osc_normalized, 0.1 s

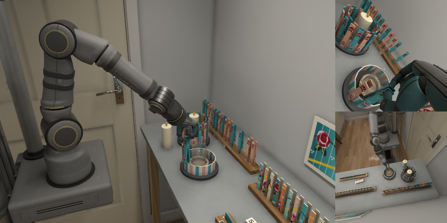R 452 -19 145, 0 0 -100, 97 24 0, 1, tips 15 29 90, 15 47 92, 5 37 53. Base. Camera 155 -752 634, 27 86 -43, 95 -31 -2

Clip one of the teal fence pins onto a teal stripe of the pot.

[0.001, 0.003, -0.053, 0.000, 0.000, 0.000, 1.00, 0.000, 0.000, 0.000, 0.000, 0.000, 0.000, 0.000, 0.000, 0.000, 0.000, 0.000, 0.000]
